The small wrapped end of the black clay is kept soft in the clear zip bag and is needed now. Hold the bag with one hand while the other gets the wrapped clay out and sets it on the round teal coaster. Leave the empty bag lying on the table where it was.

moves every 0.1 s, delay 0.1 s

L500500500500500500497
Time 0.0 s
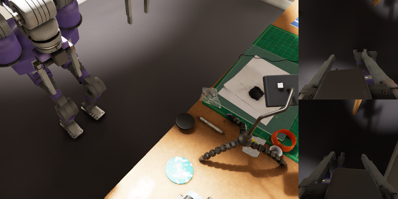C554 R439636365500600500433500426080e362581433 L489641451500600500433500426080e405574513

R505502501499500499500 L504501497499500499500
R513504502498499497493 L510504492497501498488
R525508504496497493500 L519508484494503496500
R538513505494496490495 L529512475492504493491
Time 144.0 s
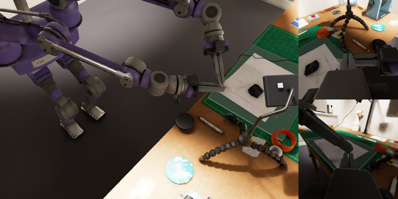C554 R569675392599516505506498400004e412646426 L564667391516558420402500481001e462624487

hold
L499498500
L498499500
L497499500
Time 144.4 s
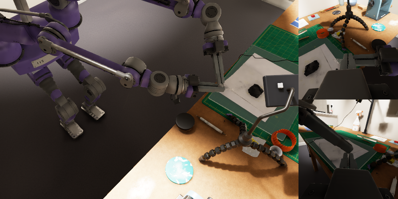C554 R569675392599516505506498400004e412646426 L564667391516558420402500481001e462624487

L495500499
L494501499
L494501499
L494501499
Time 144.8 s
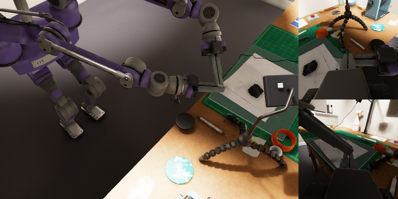C554 R569675392599516505506498400004e412646426 L562667390516558420402500481001e460621487

L494501499
L494500500
L494500500
L495500500
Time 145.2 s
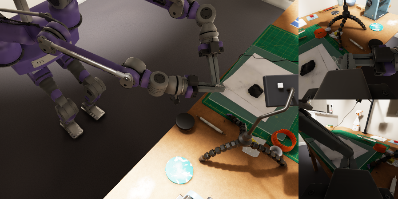C554 R568675391599516505506498400004e412646426 L560668390516558420402500481001e458618488

L497500500
L498500500
hold
hold
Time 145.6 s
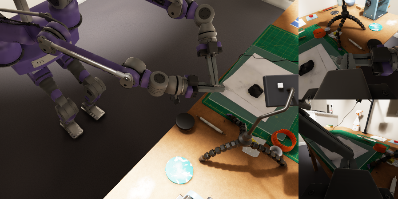C554 R568675391599516505506498400004e412646426 L559668390516558420402500481001e457616488

hold
L499500500
L498500500
L497499500
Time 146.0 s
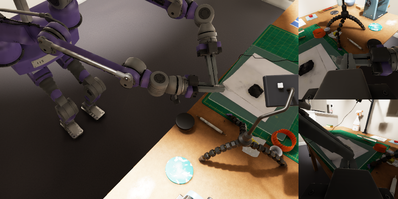C554 R569675392599516505506498400004e412646426 L558668390516558420402500481001e457616488

L496499500
L494498499
L494498500
L495497500
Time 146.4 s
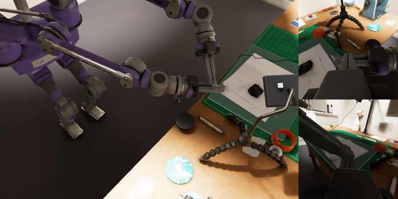C554 R569675392599516505506498400004e412646426 L557667390516558420402500481001e456614488

L496497499
L496497499
L496496500
L496496500
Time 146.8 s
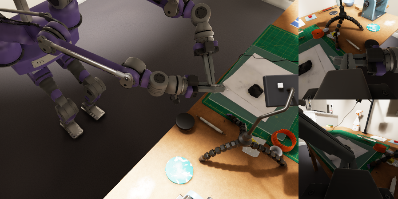C554 R568675391599516505506498400004e412645426 L555666390516558420402500480001e455612488

hold
hold
hold
hold
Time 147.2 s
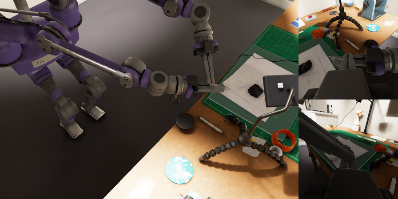C554 R568675391598517505506498400004e412645426 L555666390516558420402500480001e454611488

hold
hold
L500499500
L502501500
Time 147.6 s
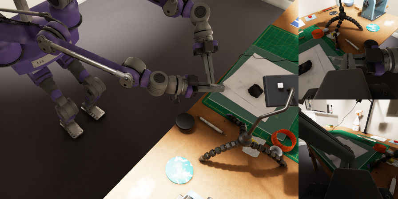C554 R568675391598517505506498400004e412645426 L555666390516558420402500480001e454611488

L505503500
L507504500
L510504501
R500500500500500500526 L511503501
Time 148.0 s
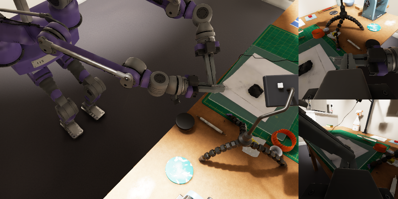C554 R569675392598517505506498400004e412646426 L557667390516558420402500481001e456614488

L509502501
L506501500
L503500500
hold
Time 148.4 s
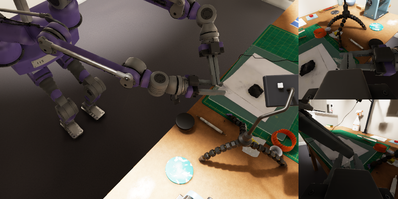C554 R569675392598517505506498400030e412646426 L560668390516558420402500481001e459618487

R497499500
R492499499
R485498499
R480497499
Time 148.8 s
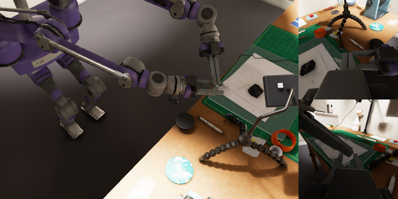C554 R566675391599516505506498400030e411642426 L561668390516558420402500481001e459619487

R478498499
R478500499500500501500
R480503499501501502500
R483506499501501503500
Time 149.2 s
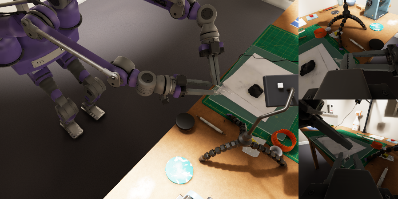C554 R557674391598517505505498400030e406628425 L561668390516558420402500481001e459619487

R488507499501501503500
R493505499501501503500
R497503500
L501500500
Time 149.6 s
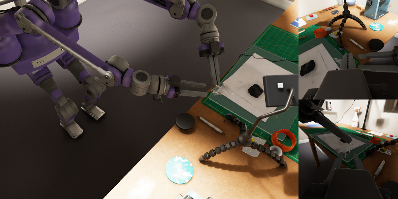C554 R552677390598521503503500400030e404622425 L561668390516558420402500481001e459619487

hold
hold
R501500500502501500497
R501500500506502501496
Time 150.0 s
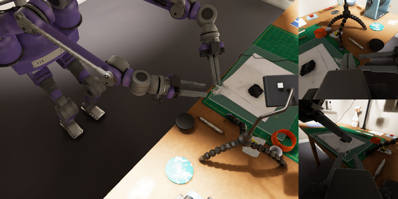C554 R552677391598521503503500400030e404622425 L561668390516558420402500481001e459619487

R502500500510503502500
R503500500513504503500
R503500500516506503500
R503500500517506503500
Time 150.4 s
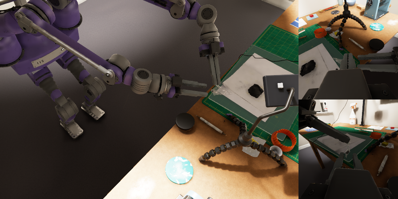C554 R553677391597524502498517401026e404622425 L561668390516558420402500481001e459619487

R503501501517506503500
R503501500517506503500
R503500500517506503500
R503500501517506503500
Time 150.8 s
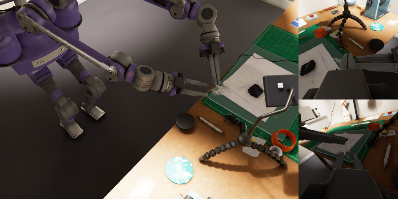C554 R554677391596528500489538408026e404622426 L561668390516558420402500481001e459619487

R503501501517505503500
R504501501516505503500
R506502500512504503500
R508503501508503502500
